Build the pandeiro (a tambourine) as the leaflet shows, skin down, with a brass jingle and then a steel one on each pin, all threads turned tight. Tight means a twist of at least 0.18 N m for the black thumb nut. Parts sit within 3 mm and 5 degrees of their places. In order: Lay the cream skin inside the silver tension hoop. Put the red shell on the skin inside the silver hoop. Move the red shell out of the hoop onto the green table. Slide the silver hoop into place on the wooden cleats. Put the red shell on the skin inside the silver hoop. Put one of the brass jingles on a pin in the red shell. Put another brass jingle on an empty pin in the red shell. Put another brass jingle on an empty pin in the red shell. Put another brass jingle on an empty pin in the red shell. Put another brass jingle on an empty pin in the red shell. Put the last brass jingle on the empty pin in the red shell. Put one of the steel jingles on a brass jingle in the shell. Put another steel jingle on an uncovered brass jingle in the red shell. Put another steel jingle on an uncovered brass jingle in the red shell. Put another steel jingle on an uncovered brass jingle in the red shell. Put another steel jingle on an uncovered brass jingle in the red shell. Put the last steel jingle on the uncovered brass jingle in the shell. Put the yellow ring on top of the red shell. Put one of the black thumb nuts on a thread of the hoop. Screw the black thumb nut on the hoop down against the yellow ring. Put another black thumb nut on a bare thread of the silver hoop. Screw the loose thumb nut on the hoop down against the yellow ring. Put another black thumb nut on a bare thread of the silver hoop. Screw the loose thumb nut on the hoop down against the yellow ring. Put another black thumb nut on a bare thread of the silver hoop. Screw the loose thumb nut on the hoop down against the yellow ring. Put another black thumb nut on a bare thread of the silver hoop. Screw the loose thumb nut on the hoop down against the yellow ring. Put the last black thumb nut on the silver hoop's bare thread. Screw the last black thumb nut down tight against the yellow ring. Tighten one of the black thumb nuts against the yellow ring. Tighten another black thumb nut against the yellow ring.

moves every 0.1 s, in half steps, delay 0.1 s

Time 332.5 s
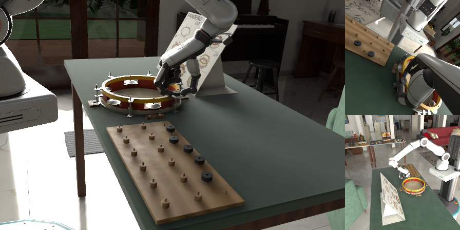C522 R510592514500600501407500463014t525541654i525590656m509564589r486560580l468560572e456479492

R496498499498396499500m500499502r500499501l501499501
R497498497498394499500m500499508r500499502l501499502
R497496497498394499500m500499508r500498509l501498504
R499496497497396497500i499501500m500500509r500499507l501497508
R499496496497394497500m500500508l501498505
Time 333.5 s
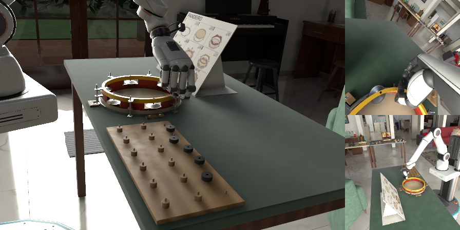C522 R510592513498600499573501432015t525541654i524592656m509562605r486558591l469556582e425454488

R501498498501398496500m500500501r500499502
R499498497503404497500r500499502l501500502
R494498498503440499500
R495498496502478501500
hold
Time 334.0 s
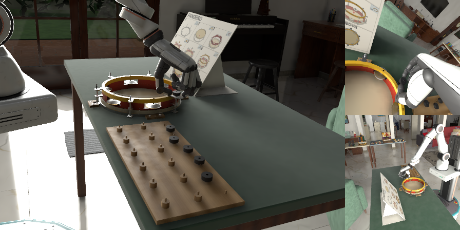C522 R510592513499600499600501492014t524541654i524592656m509562605r486557594l470556584e419448478

hold
R498498499501500498500
hold
Rt500504500i500496500
hold
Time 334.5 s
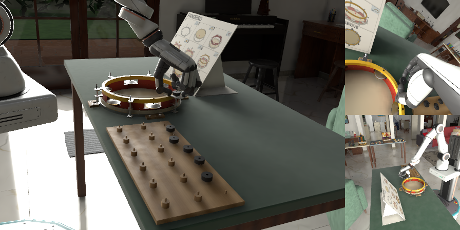C522 R510592513500600499600500492013t524542654i524592656m509562605r486557594l470556584e419448478

Rt500504500i500496500
Rt500498500i500495500
R501498498
Rt500500499i500499499
Rt501505498i501497498m500500497r500500497l500500498
Rm500499495r500500496l501500496
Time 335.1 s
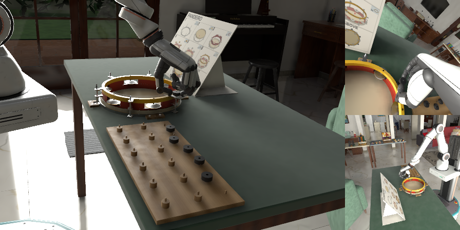C522 R510592513500600499600500492010t524543654i525587656m509562605r486557594l470556584e419448478

R500498500500520500500t501503499r500500496
R500498500500560500500t500504499i500497499m500500495r500500496l501501496
R498498499500590500500i500496499m500500495r500500496l501501496
R496498501500600500500t501506498r500501496
R495498503499602502500t502507498i501495498m500500496r500501496l500501497
